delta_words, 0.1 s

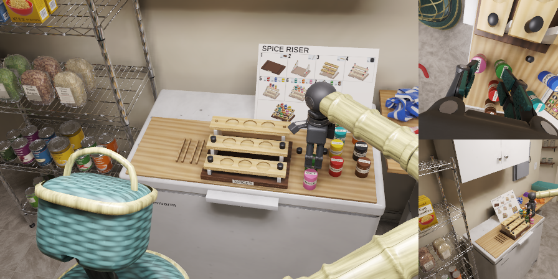R 250 957 915, 0 100 0, 26 0 96, 52. Camera 1077, -6 68 73, 100 8 0

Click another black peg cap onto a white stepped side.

R right 19 up 5 away 48 cw 5 close 21
